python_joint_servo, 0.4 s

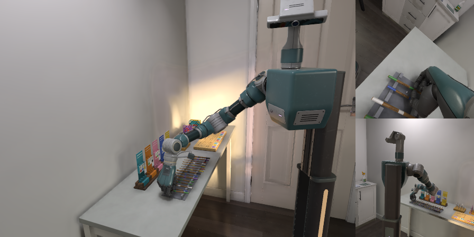R joints 42 28 -58 78 57 -65 -25, 541 -70 14, -11 -24 -96, 45 85 -27, 0, tips 17 36 107, 19 53 108, 7 44 71, -10 41 63, -21 39 57. Torso joints 793. Base. Camera 523 851 625, -3 -96 -26, -100 4 -5
arm.servo_j([0.729, 0.487, -1.014, 1.368, 0.988, -1.141, -0.429])
arm.gripper.move(0.000)
arm.move_thumb(0.017, 0.036, 0.107)
arm.move_index(0.019, 0.053, 0.108)
arm.move_middle(0.007, 0.044, 0.071)
arm.move_ring(-0.010, 0.041, 0.063)
arm.move_little(-0.021, 0.039, 0.057)
torso.move(0.793)
base.move(0.000, 0.000, 0.000)

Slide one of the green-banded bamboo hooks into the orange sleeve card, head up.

arm.servo_j([0.755, 0.524, -0.998, 1.455, 0.990, -1.191, -0.399])
arm.move_thumb(0.017, 0.038, 0.106)
arm.move_index(0.019, 0.052, 0.107)
arm.move_middle(0.006, 0.044, 0.070)
arm.move_ring(-0.010, 0.041, 0.062)
